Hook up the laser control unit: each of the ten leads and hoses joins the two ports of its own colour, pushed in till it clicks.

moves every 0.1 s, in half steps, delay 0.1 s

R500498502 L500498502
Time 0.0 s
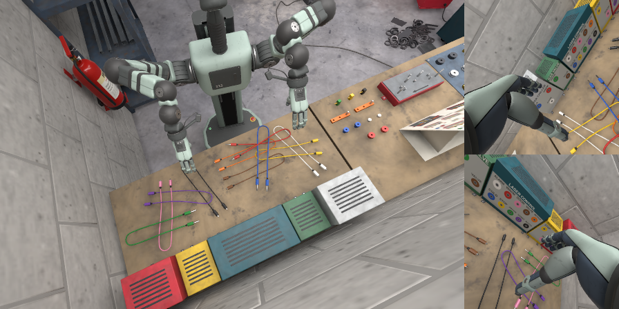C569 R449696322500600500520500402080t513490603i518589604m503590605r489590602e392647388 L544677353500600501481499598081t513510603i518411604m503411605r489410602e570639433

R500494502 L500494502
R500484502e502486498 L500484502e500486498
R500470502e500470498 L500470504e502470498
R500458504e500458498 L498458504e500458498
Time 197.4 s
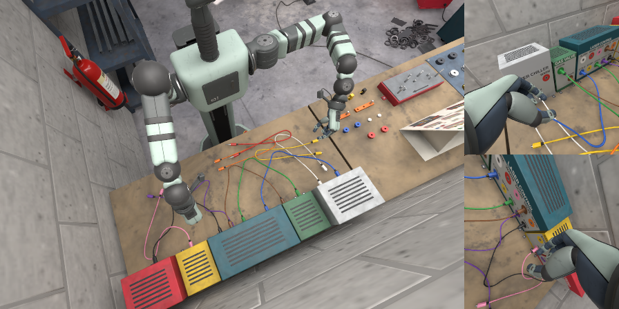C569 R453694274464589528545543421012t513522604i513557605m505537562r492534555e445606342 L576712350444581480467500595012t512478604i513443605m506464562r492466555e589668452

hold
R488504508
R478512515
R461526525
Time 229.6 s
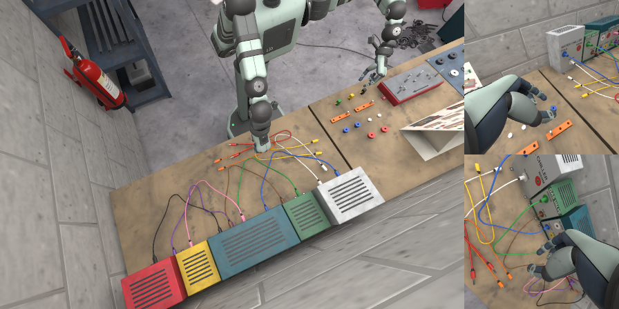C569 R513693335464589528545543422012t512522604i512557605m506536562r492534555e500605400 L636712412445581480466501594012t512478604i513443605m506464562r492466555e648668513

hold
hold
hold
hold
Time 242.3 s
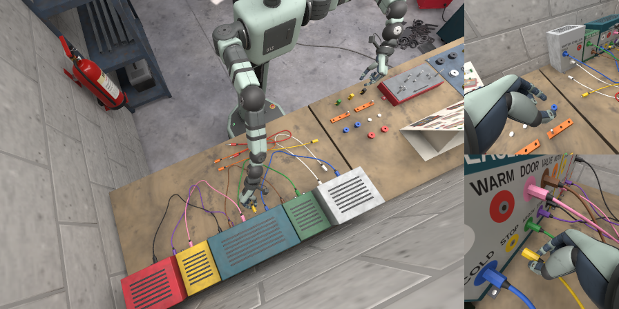C569 R508759283540581457412521458004t514527604i513550605m506538552r492536547e508667367 L635712413445581480466501594012t512478604i513443605m506464562r492466555e648668514

R498500500
R498500494
R498498488
R498498486
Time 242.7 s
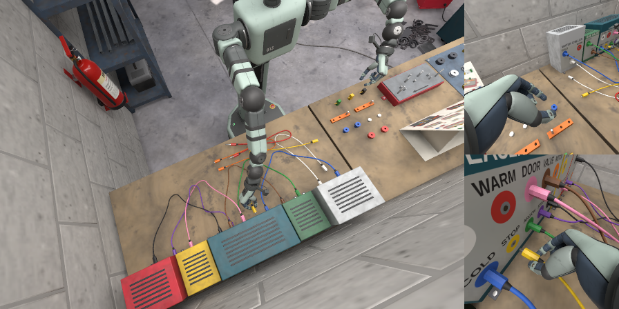C569 R508759282540581457412521458004t514527604i513550605m506538552r492536547e508669367 L635712413445581480466500594012t512478604i513443605m506464562r492466555e648668514

R500498486
hold
R498498498
hold
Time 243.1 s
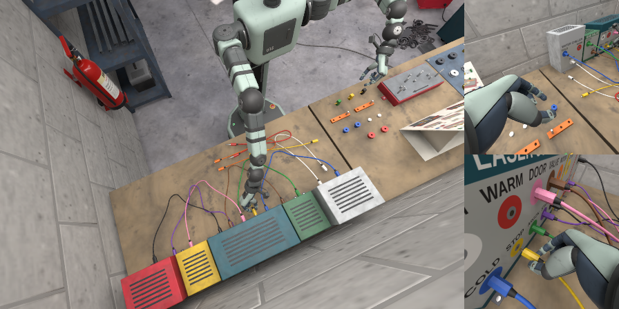C569 R508759279540581457412521458004t514527604i513550605m506538552r492536547e507671367 L635712412445581480466500594012t512478604i513443605m506464562r492466555e648668514

hold
R498500498
R500500494
R502498494
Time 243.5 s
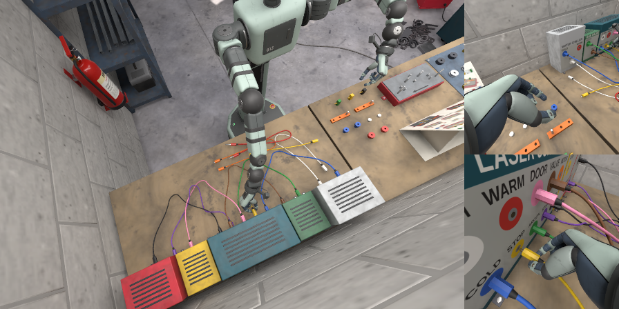C569 R509759279540581457412521458004t514527604i513550605m506538552r492536547e507672367 L635712413445581480466500594012t512478604i513443605m506464562r492466555e648668514

R500498494
R502496494
R502496494t502512497i502488496m500500501
R506494492t503514495i503486494
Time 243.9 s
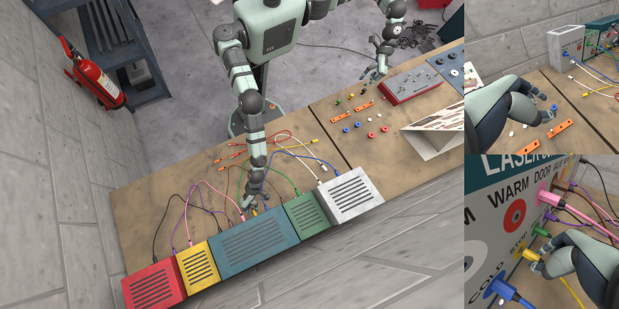C569 R509759278540581457412521458004t513527604i513550605m506538552r492536547e507674367 L635712413445581480466501594012t512478604i513443605m506464562r492466555e648668514

R508494490t503517494i503483493
R508494490t504520492i504480491
Rt504522491i504478490
Rt505524489i505476488
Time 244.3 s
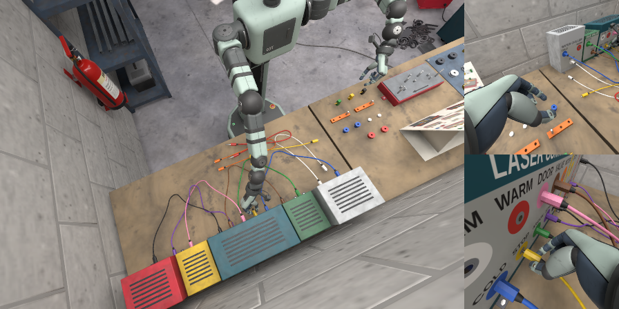C569 R509758277539582458412521458003t513528603i513550605m506538553r492536547e506675367 L635712413445581480466501594012t512478604i513443605m506464562r492466555e648668514

hold
Rt506527487i506472485
R508492490t506529485i507469482
R512490484t507531484i508467481
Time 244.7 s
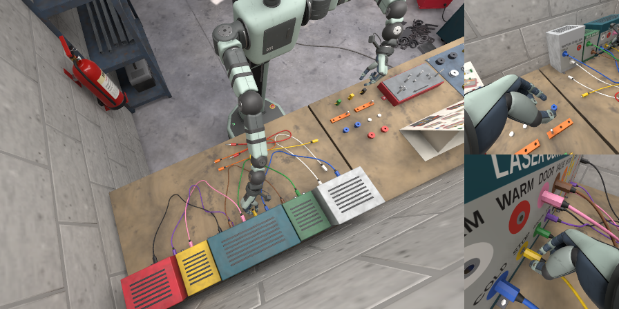C569 R510759277539582458412521459002t513529603i513550605m506538553r492536547e506676367 L635712413445581480466501594012t512478604i513443605m506464562r492466555e648668514

R516488480t507531483
R518488480i508467480
R514484484t504525486i506472482
hold
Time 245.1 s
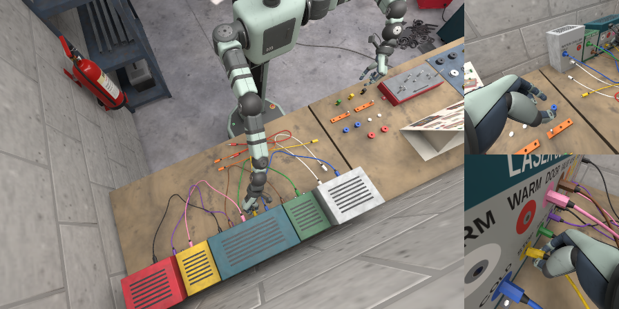C569 R511759276539582459411521459000t512536601i514543603m506539551r492536546e506679367 L635711413445581480466501594012t512478604i513443605m506464562r492466555e648668514

hold
hold
R510486488496498498500
R508486490t505517492i504480489m500498503r500499503
R504488494498498498500t503500500i501498498m499498507r500498506
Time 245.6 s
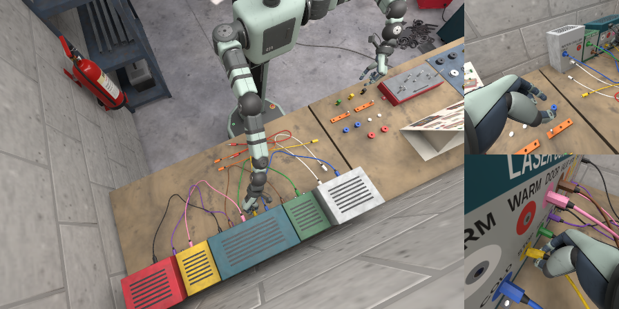C569 R510759276539582458411521459000t510536601i514543603m506539551r492536546e506678367 L635712413445581480466501594012t512478604i513443605m506464562r492466555e648668514

R502490498t502488503i498511501m500497508
R500492502498500500500t502486503i498513501m500499507r500499505
R496492506t502486503i498512502m500500506r500499507
R488494516498500498500t501492501i499507501r500500507
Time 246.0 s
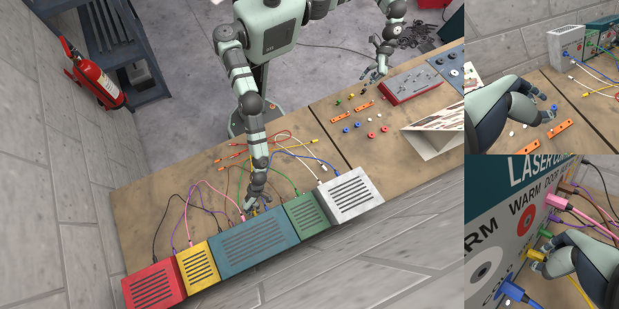C569 R511758276539582458411521459010t513523604i512556605m506536559r492534553e507676367 L636712412445581480466500594012t512478604i513443605m506464562r492466555e648668514

R483490522494500496500t500498500i500502500m500500502r500500504
R483490526492500498500t500501500i501498500m500500502r500501500
R485496522494500498500e508480502
R494504512t500501500i500498500r500500499
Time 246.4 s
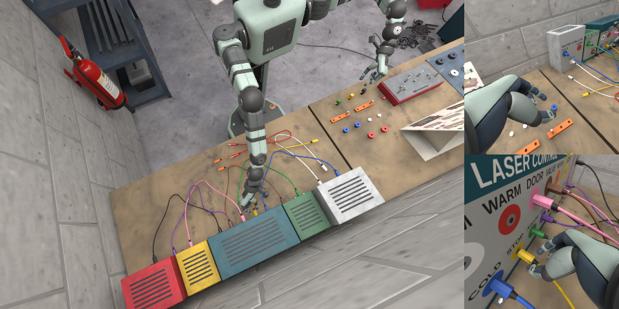C569 R507757280541579454412521458013t513521605i513557606m506536562r492534556e507668367 L635712413445581480466501594012t512478604i513443605m506464562r492466555e648668515

R500510504
R500510502
hold
hold
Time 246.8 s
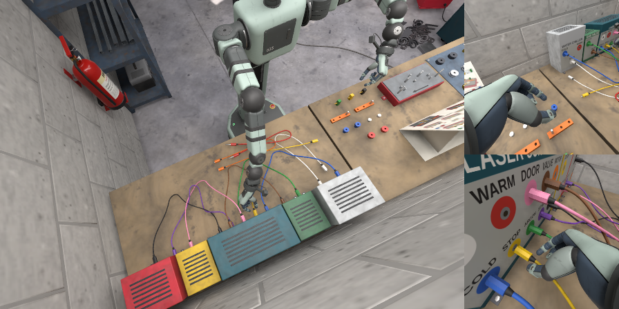C569 R507758281541579454412521458012t513522604i513556605m506537562r492534556e508669367 L635712412445581480466500594012t512478604i513443605m506464562r492466555e648669514

hold
hold
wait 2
R498498502
hold
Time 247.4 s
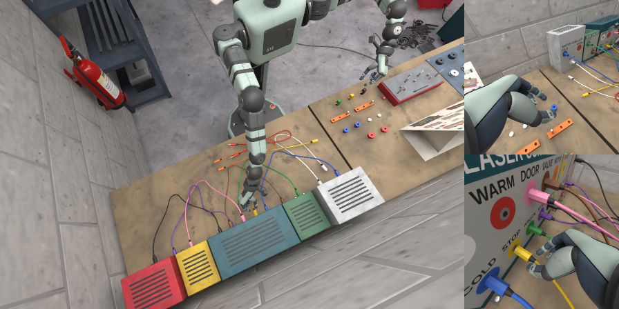C569 R507758281541579454412521458012t513522604i513556605m506537562r492534556e508669367 L635712413445581480466500594012t512478604i513443605m506464562r492466555e648669514

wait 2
R502494504498500500500
R506492508
hold
R500496504
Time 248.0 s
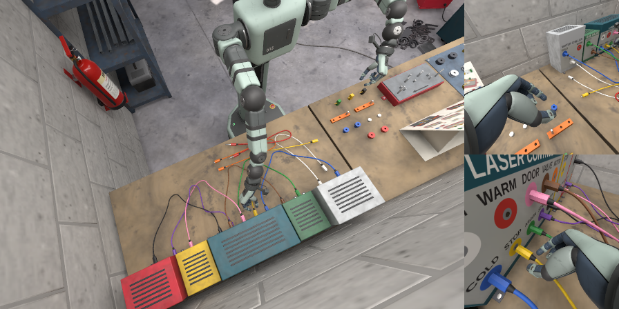C569 R508757282541579454412521458012t513522604i513556605m506537562r492534556e509668367 L635712413445581480466500594012t512478604i513443605m506464562r492466555e648669514

hold
hold
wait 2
R496500500t500503500i500496500
Rt500505500i501495500
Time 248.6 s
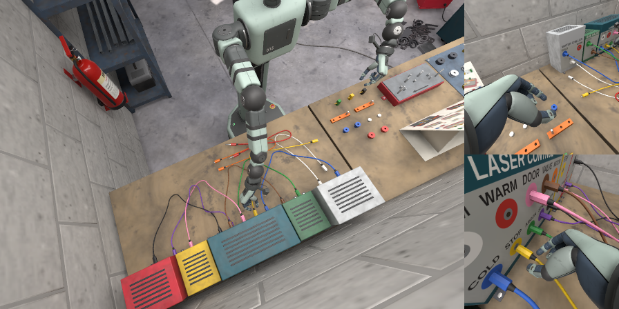C569 R508757282541579454412521458011t513522604i513556605m506537562r492534556e509668367 L635712413445581480466500594012t512478604i513443605m506464562r492466555e648669514

R496500498i501495500
Rt500504500i501494500
R498500500t500504500i500495500
R498500500t499504500i500495500
